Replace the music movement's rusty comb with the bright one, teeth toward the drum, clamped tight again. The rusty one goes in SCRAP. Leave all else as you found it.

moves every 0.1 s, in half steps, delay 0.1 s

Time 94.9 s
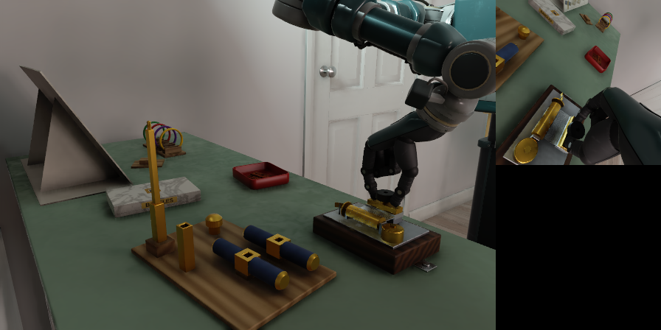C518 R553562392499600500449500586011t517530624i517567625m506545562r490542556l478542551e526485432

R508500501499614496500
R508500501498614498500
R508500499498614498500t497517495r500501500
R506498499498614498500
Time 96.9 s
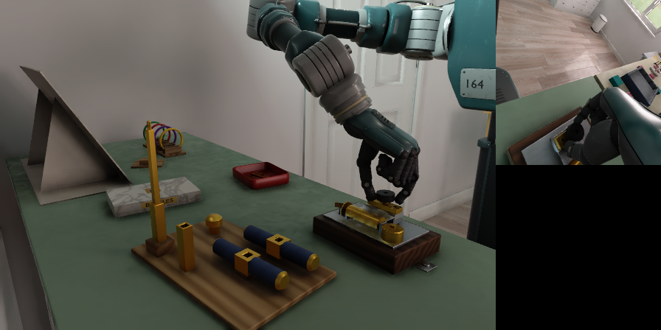C518 R553562392500600500595500468016t515525624i516567625m506545562r490543556l478542551e514490472

R506498501502380500500t500497500r500498506l500499504
R506500501500380500500i499502500m500500506r500499504l500499503
R504500501502380500500m500500506r500497504l500500506
R504500501502380500500t501500500r500498503e530494414
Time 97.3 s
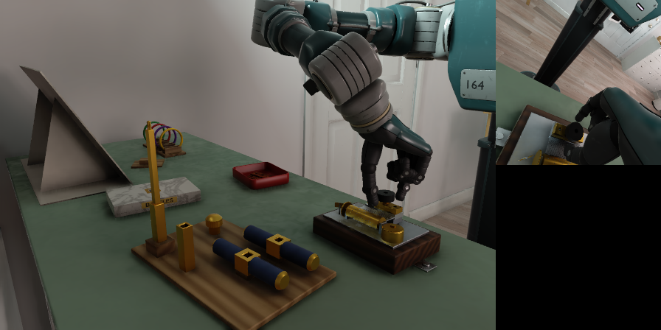C518 R553562392500600499588501548023t514520624i515573626m506544569r490541561l478540554e517493452

R504498501502380500500m500500504r500499503
R504498501502380502500i500501500r500500502
R504498501502380502500r500500502e531466448
R502500500502380502500r500500502e531448459
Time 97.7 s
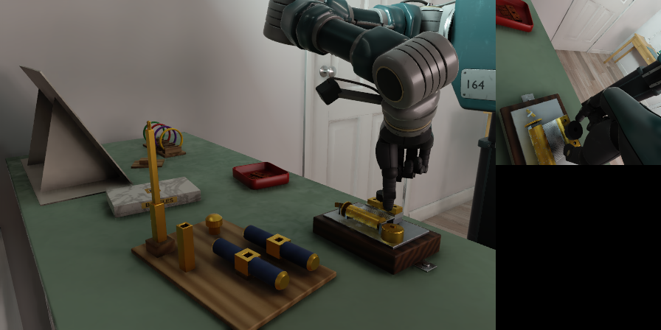C518 R553562392501600499523501597023t515520624i515573625m506544574r490540564l478539559e522491438

R502498500502382502500
R502500500500382502500
R500500500500382502500
R490500496500382502500i502498501e499464520
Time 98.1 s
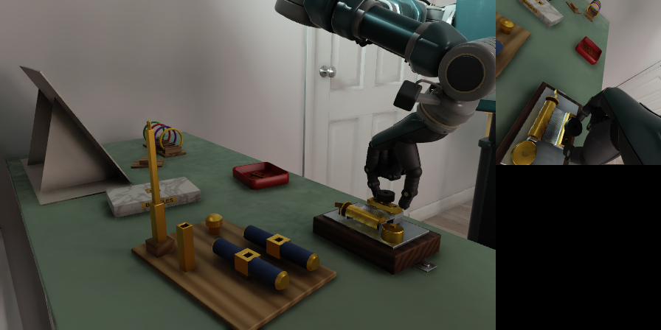C518 R555562393501600500443500582024t515520624i514575625m506544574r490540566l478539559e527483432

R482500489498382502500
R479500478496380501500e479472555
R493504491500378500500e472484570
R504498501498380502500i499500499e469478588
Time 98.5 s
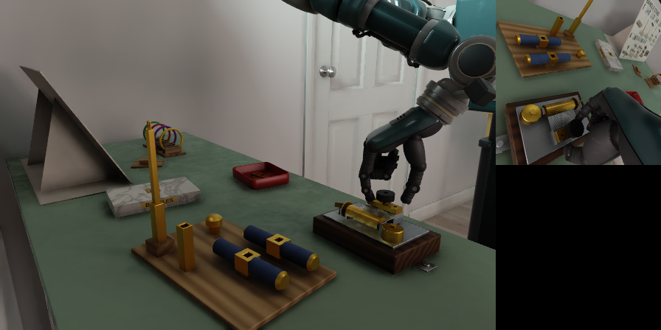C518 R553562392501600501401501514023t515520624i516573626m506544574r490540566l478539559e525477438

R507496505498382502500
R506498503500382500500
R500500500500382500500e479486626
R500500500500382500500
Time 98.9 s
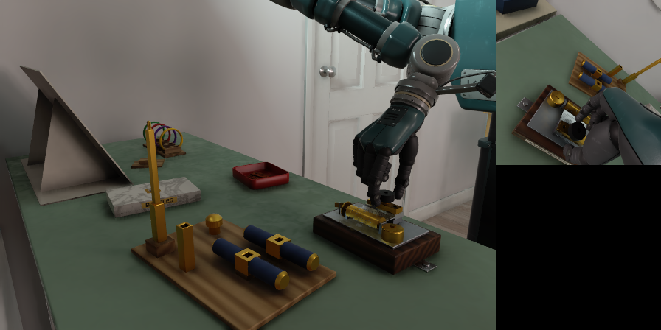C518 R553562392500600501423500436023t515520624i515573625m506544574r490540566l478539559e520473457

R500498500498384500500t500503500i500498500
R502498498498406498500t500509500i500493500e508474562
R500496498498434498500t500503500i500496501e509480532
R501498496498464498500t501506499i501495499m500500499r500501499
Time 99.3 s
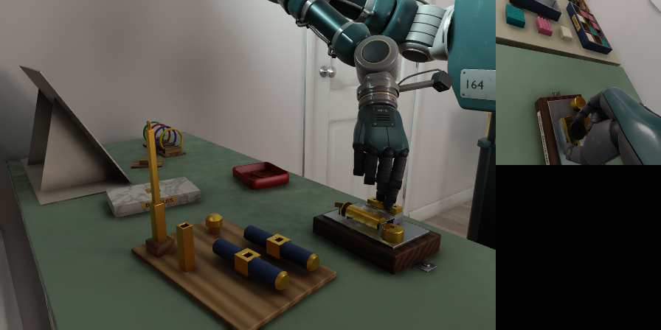C518 R553562393499600501490501401020t515523624i515571625m506544574r490540566l478539559e520468475

R500498498t500501500i500499500m500499500r500501500
Rt500504500i500495500
Rt500499500i500498500m500500501
R502500498500504500500i500495500e495512505
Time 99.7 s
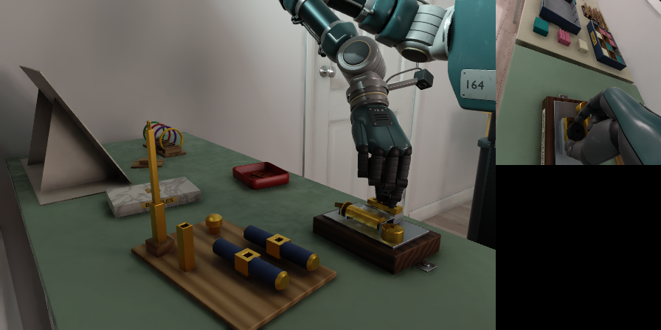C518 R553562392500600500506500400014t515526624i515567625m506543574r490541566l478539559e521466477

R504502499502524500500t500506499i500495499m500501500e481546517
R504502501502548500500t501514497i502488497m500500497r500500497l501500498
R504502503500578500500t502521494i503483494
R504500501500600500500t503518495i503482494m500500497l501500497
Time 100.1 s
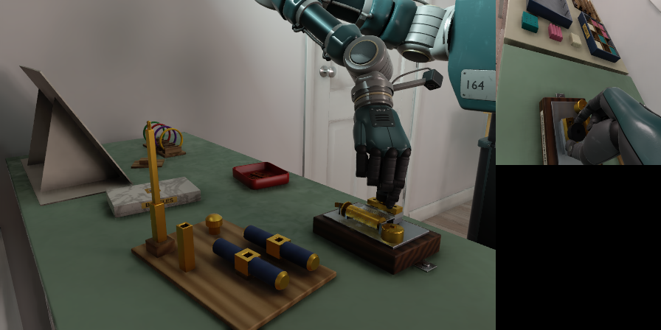C518 R553562392500600501490501400012t514527624i515565626m506544574r490541566l479539559e518473478

R504500499500612500500t502518495i502480493m500500497r500500497
R504500499500614500500i502481494m500500497l500500498e509518382
R506500499500614502500t503517495i503481493m500500497r500500497l500500498e519508375
R506500501502614502500i503482494m500500497r500500497l500500498e528504379
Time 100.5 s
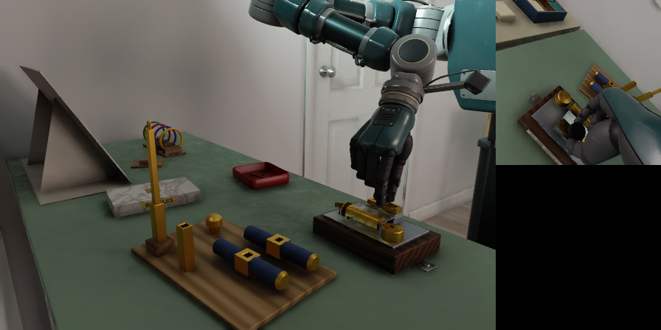C518 R553562392501600500426501433011t514529624i515565625m507544570r490540562l479540556e516481463

R506500501502612500500e531506396
R508500501502612500500m500500497r500501497l500501498e531510412
R508500501502614500500e530502428
R508500501502614498500m500500497l500501498e530496442
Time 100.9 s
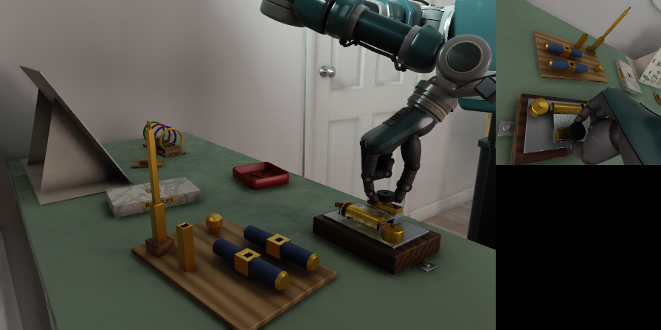C518 R553562392500600499400500505010t515529624i515566625m507544567r490540559l479540554e522483442

R508498499500614498500r499501498e528484456
R510500502500614498500e519492471
R512500504500616498500t508518495m500501499l500501499e507510485
R515500509501616496500
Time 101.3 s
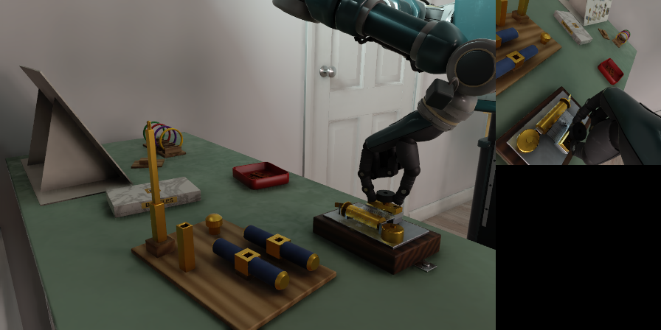C518 R552562391499600499433500574010t509530623i519566626m507544564r490542557l478541552e527481432

R521500509501616494500
R527500508501616492500
R522500500499614494500
R517498493499614496500
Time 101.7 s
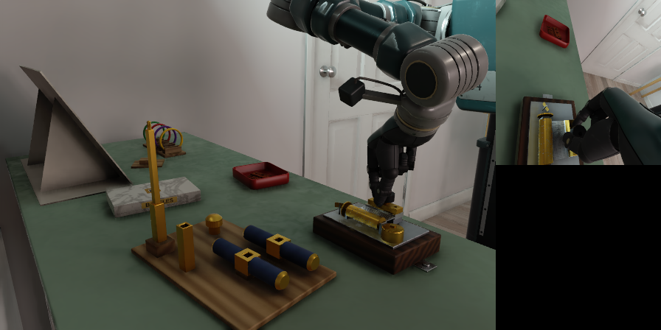C518 R551562393498600500507500600004t525534623i517561624m507545563r490542556l478542551e525485435

R516498490497614495500
R514498490496614497500
R512498490496614497500
R508498487496616497500
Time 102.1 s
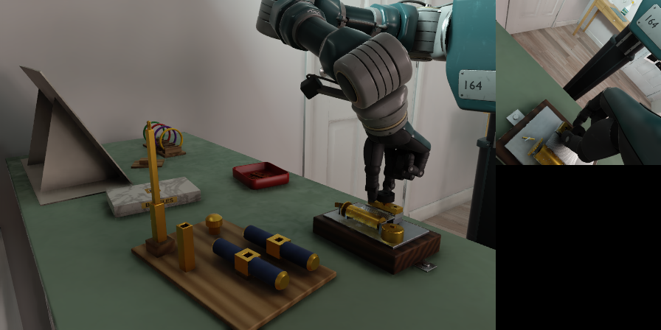C518 R552562394499600501575500566003t526535623i516560624m507545563r490542556l478542551e519489447

R506498487496616499500
R502498486496616499500t492513495i502486495r500501500
R500498486496614499500
R498498488496612499500
